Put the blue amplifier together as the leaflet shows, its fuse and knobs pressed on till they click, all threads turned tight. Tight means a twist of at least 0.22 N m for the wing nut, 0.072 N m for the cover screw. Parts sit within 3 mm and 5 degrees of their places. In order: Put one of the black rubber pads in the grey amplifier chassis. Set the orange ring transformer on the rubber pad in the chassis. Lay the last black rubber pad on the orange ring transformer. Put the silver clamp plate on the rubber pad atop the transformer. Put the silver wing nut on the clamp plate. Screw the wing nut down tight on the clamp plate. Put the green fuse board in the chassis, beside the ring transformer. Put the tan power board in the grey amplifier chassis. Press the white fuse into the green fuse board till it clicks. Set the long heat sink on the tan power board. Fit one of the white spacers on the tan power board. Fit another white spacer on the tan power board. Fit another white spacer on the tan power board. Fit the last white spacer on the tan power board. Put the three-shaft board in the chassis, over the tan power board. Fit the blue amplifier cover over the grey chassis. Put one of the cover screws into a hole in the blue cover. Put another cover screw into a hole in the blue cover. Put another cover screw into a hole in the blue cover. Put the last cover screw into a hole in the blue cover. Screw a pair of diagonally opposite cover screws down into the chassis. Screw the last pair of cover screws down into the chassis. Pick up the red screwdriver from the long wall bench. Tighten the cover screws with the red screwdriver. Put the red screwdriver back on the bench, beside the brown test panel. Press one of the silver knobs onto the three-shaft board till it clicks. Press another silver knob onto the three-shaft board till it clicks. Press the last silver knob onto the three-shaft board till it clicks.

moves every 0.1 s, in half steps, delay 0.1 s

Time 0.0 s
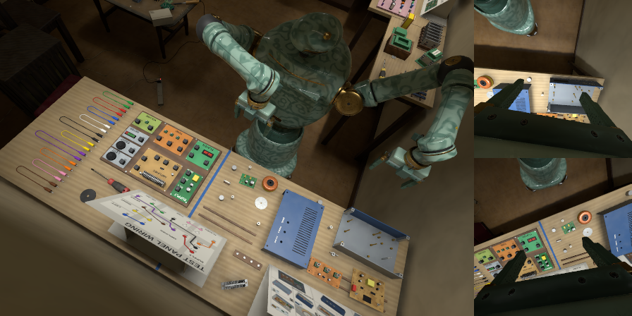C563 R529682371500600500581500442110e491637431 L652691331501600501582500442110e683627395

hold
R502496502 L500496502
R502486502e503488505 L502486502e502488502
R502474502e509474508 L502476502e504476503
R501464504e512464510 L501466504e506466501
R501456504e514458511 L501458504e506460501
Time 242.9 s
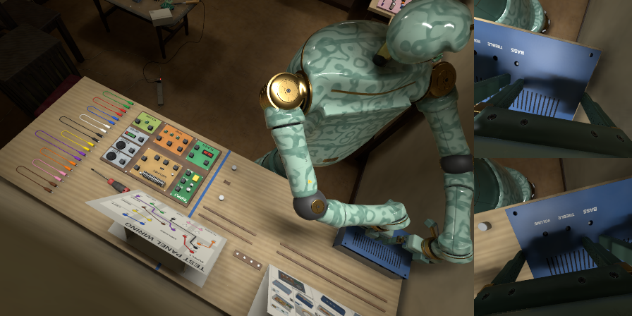C563 R642736292507600497589492454110e568666297 L676735275489599507588513454110e706673339

R509502495 L483504505
hold
hold
hold
R511500498 L483502505
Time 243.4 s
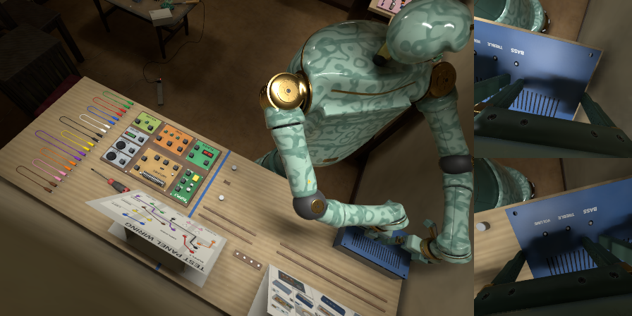C563 R642736291507600497589492455110e568667298 L676736275489599507588513454110e705674339

R509506497 L483508505
R509508497 L483510505
R509506495 L483508505
R511504496 L485508506
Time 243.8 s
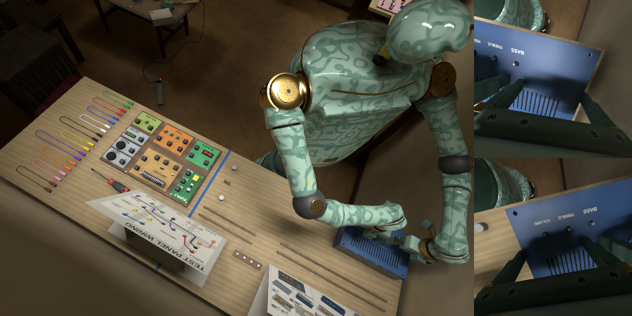C563 R642739291507600497589492455110e568668298 L676738275489599507588513454110e705674339

R511504498 L485506507
L483504507
hold
hold
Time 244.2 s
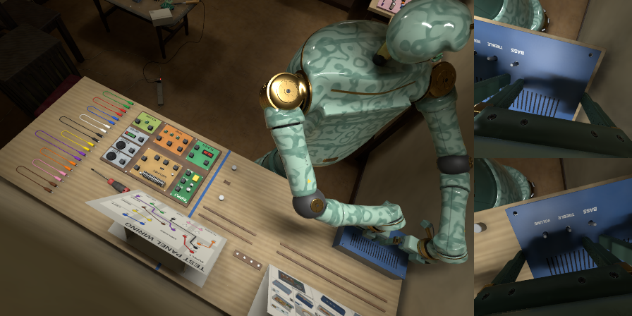C563 R642740291507600496589492455110e568668299 L676739275490599507588512454110e704675339

R509496497 L483500507
R506496499 L480498509
R502496500 L476498510
R502496500 L474498510
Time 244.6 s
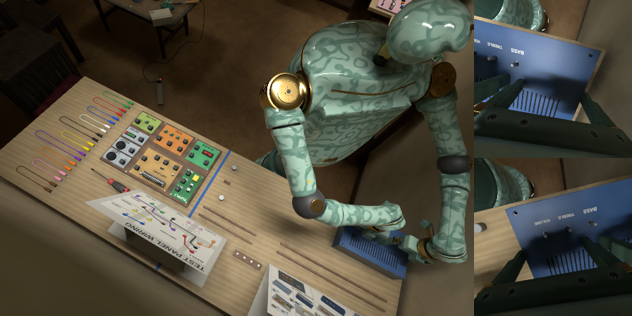C563 R641740292507600496589492454110e567668298 L675739275490599507588512454110e704675340

R502496498
R502496498
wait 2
R507496497 L481498507
R511496496 L485498506
R511496494 L485498504
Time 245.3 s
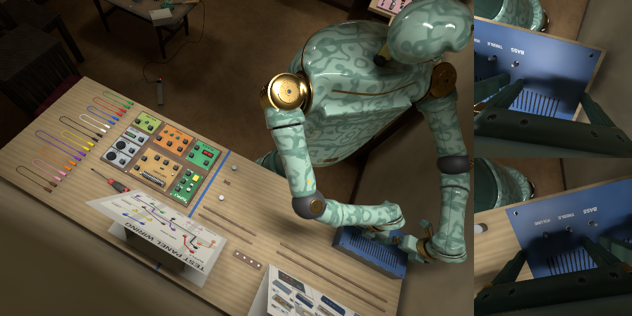C563 R641740292507600497589492454110e568668299 L675739275490599507588512454110e704675340

R511496494 L485498504
hold
hold
hold
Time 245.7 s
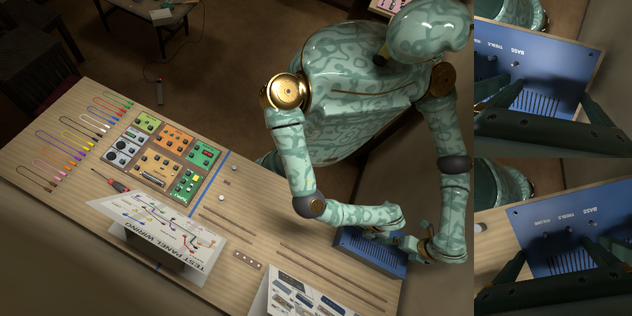C563 R642740292507600496589492454110e568668299 L675739275489599507588513454110e704675339

R513496498 L485498506
L485498507
L485498507
hold
R511496498
hold
R511496498498500498460 L485498506
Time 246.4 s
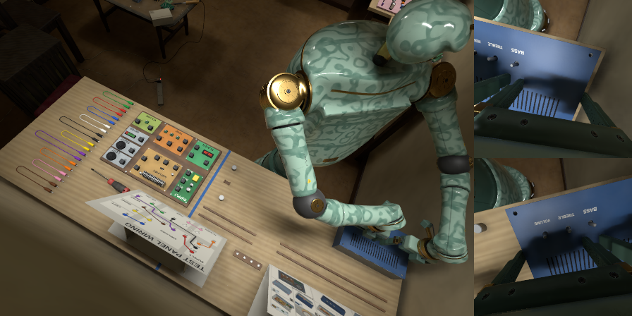C563 R642740292507600496589492454110e568668299 L676739275489599507588513454110e705675340

R504494499498500498460 L489498504
R503494496499500496460 L493498503
R507492493499500496460 L496494499
R509486493498500498460 L492488501
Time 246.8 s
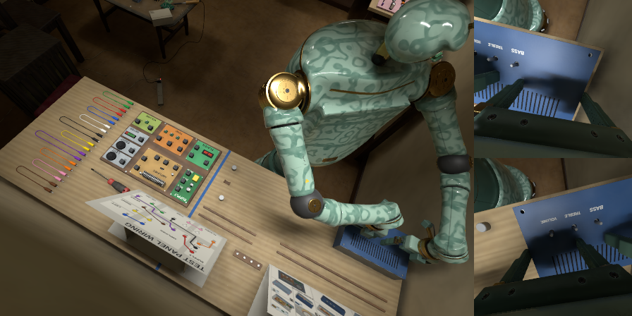C563 R639739293507600497589492455077e566668298 L677739275490599507588512454110e705674339

R512468492498500498460 L489474502503498507500
R508450489499498496460 L486458510501494506500
R484446475497496495471 L491452531499482504500
R502502502500500500510 L496512501502502502500
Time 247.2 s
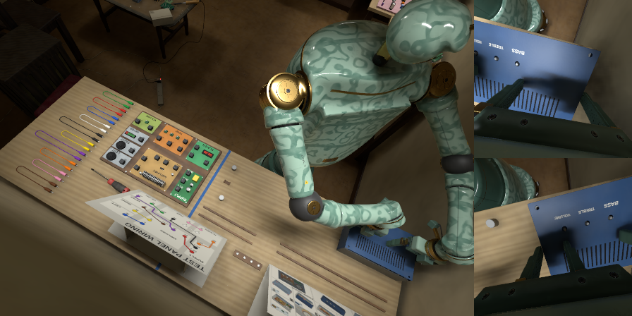C563 R637733292505600498590494456019e563664294 L679733275490599505590511458110e710671342

hold
L500514490502506500500
R498502500
R500502500 L500498502
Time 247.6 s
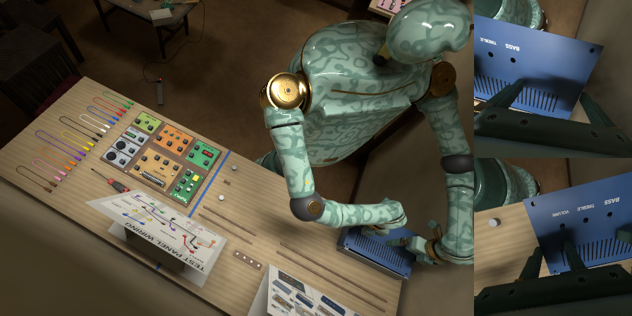C563 R637735293504600499590496456043e565666296 L680736274490599506589511456110e706673339

R500500500498500500540
R500498500500500500540
R502492500500500498537
R511490498504500490500
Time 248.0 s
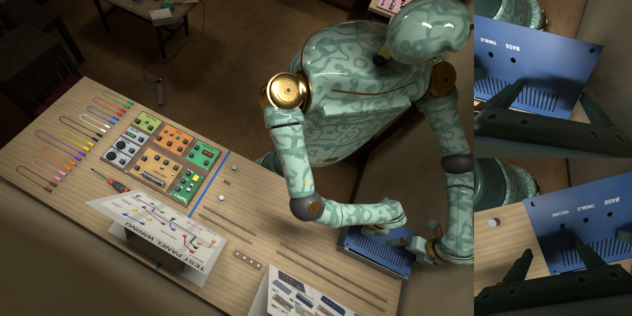C563 R638735293504600499590496456098e565666296 L680736274490599506589512456110e706673339

R517492495506502487500
R519494495509502485500
R519496495508500487500 L500500500502500500500
R517494495506500487500 L500500502507500497500
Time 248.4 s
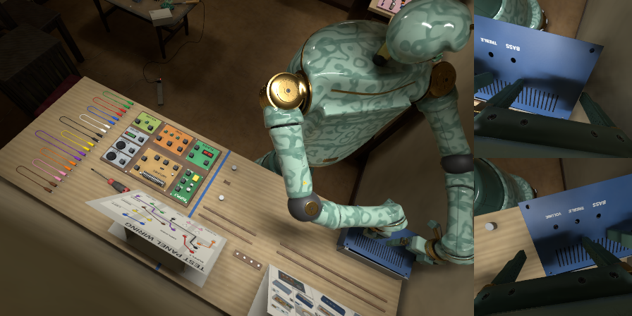C563 R641733292513599503589490455110e563667296 L680736274490599507589512456110e706673339

R513496498506500489500 L501498506511500496500
R508506499 L501498506511500496500
R504516501 L501500506511500496500
R504516503 L501500506513500496500
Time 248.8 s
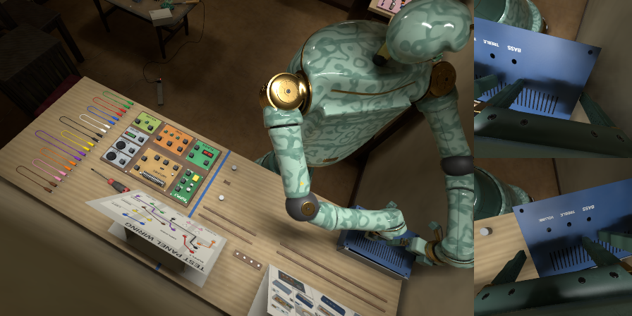C563 R644734292519598507588486455110e563669297 L680736275493599514589512457110e704671336

R506512501 L499500506511500496500
R508506499 L497500506
R509502497 L493500505
R509500495 L489498506
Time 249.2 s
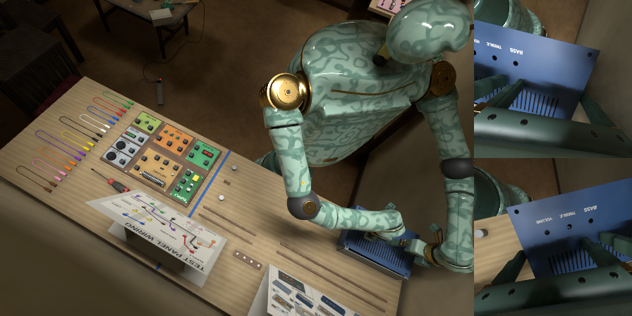C563 R645736292519598507588486455110e565670298 L680736276495598519590513457110e702671334

R511498496 L487498506
L485500506
hold
hold
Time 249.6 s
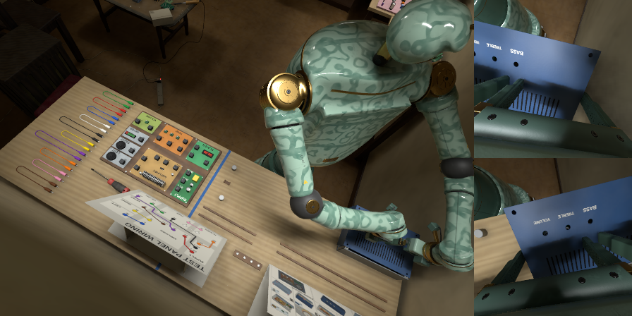C563 R645737291517598508588489455110e567669299 L680736276497598519590510457110e702671335

R511496496
L483498505
R511492496 L483496505
R511490496497502495500 L481494505
R511488494492502499500 L481492503499500508500
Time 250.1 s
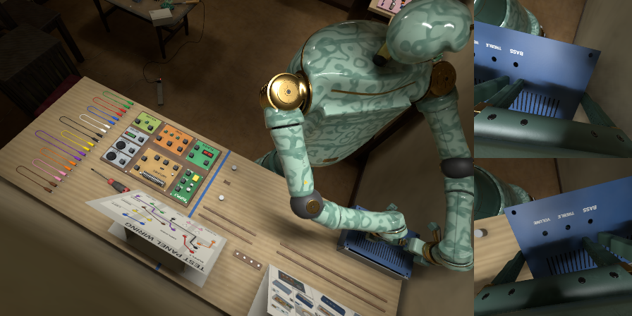C563 R645737291517598507588488455110e566669299 L680735276498598518590510457110e703671335

R509488493488502500500 L481492503492500511500
R509488493486502502500 L481492503490502512500
R509488493485502504500 L481494503490502512500
R509488493487502504500 L482494501492500513500
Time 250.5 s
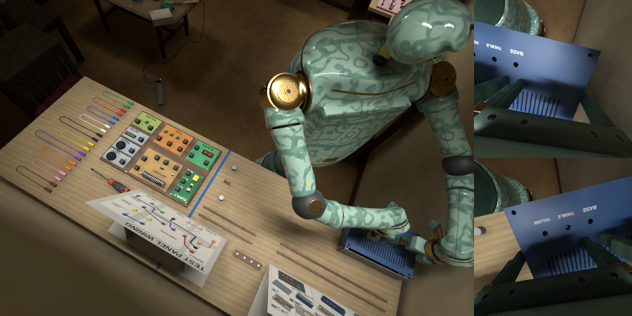C563 R645735291513599499589488455110e568667298 L680734276494599511589510456110e706672338

R509488493487502502500 L482494501492500513500
hold
L483496505499502508500
hold
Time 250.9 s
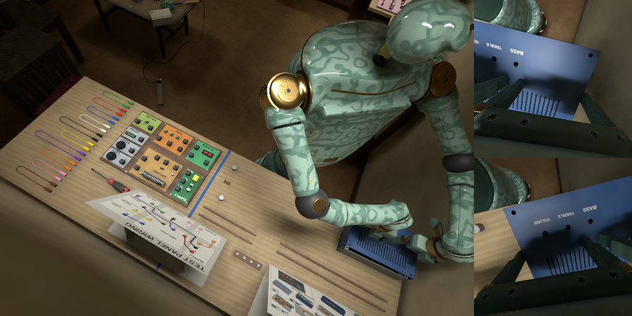C563 R645735290510599495589489456110e569666298 L680734275491599506589511456110e708672340

hold
R509496495 L481500503
R509498493 L479502503
R509500493 L479504503
R509500495 L479504503
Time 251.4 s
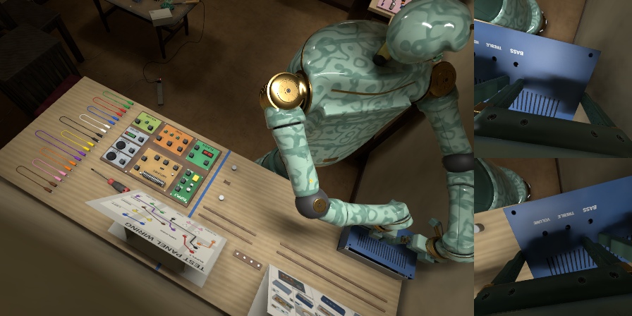C563 R645735290510599495589489456110e569667298 L680734275491599506589510456110e707672340

R509502495 L479504503
R509502497 L481506505
R511502498 L481506505
R511502498 L481506505
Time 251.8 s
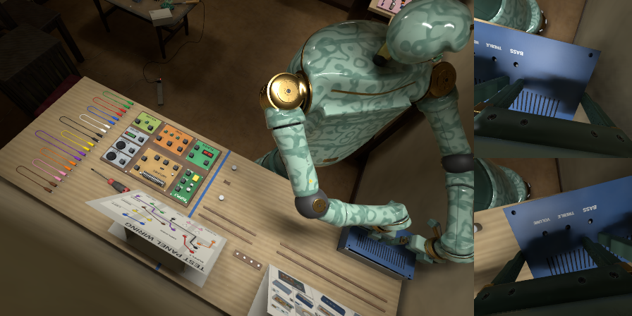C563 R645736290510599494589489456110e570667299 L680735275492599506589510456110e707673340

R511502498
hold
hold
R509496495 L479496503
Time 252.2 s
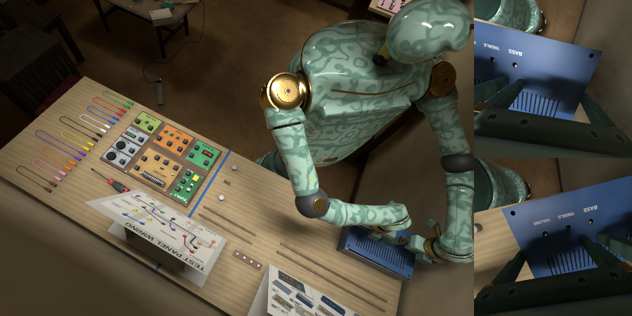C563 R645736290510599495589489456110e570667299 L680736275492599506589510456110e707673340

R509492495 L479492503
R507490493 L480490501
L480492501
L479496503
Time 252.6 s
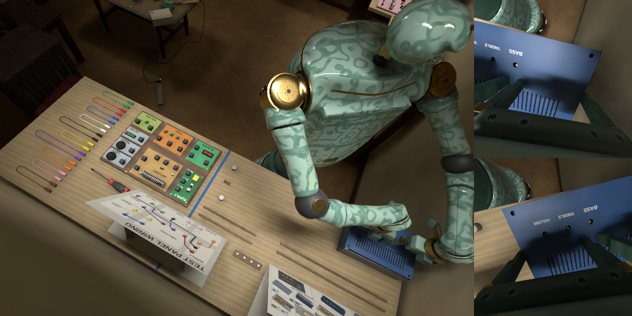C563 R645736289510599494589488456110e569667298 L679735274491599506589511456110e707673339

hold
hold
R509496497496500497500
L481500503499502508500
R511498498496500497500
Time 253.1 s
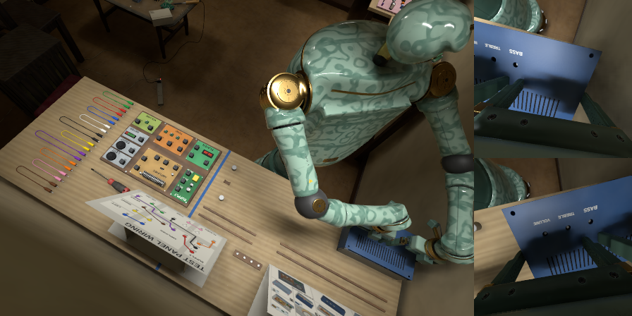C563 R645736289510599493589488456110e569667298 L679735274491599506589511456110e707673340

R511498498496500499500 L481502505499502508500
R511498498494500499500 L481502505496502510500
R511498498
R511496498496500497500 L481500505499502508500
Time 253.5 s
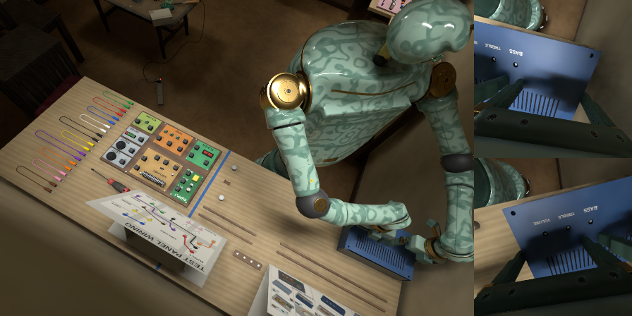C563 R645737289508599491589489456110e570667299 L679736274489599503589511455110e707673341

R511496498496500497500 L481500505499502508500
R511496498
hold
hold
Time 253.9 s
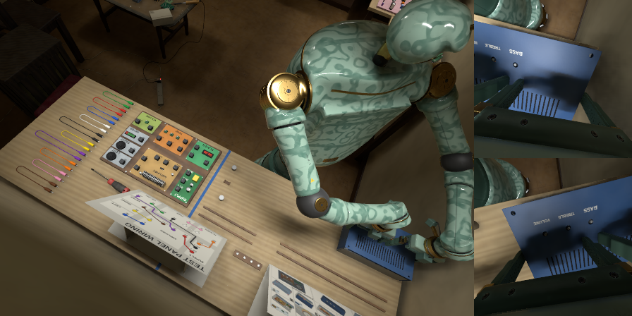C563 R645737289508599490589489456110e571667299 L679736274489599502589511455110e708674342

R511500498 L481502505
R511504498 L481508505
R511506498 L481510505
R511504498 L481508505
R511504498 L481506505
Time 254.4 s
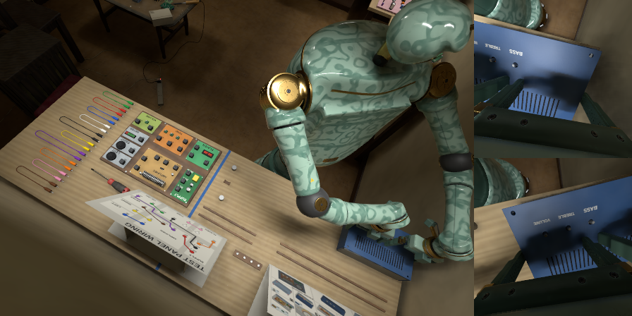C563 R645739289508599490589489456110e571668300 L679738274489599502589511455110e707675342

R511504498 L481506505
hold
hold
hold
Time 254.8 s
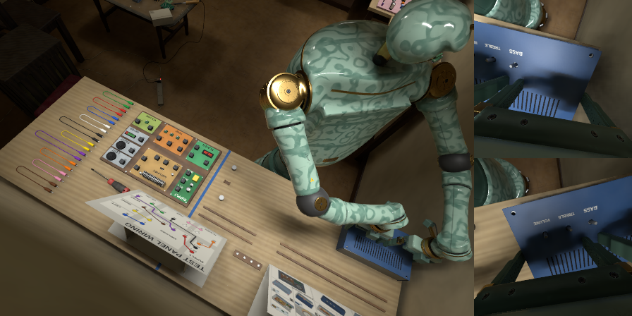C563 R645740289508599490589489456110e571668300 L679739274489599502589511455110e707675342

L479498506
R511496498 L474498510
R506496499 L469498513
R502496502 L461498514
R493496507 L452498518
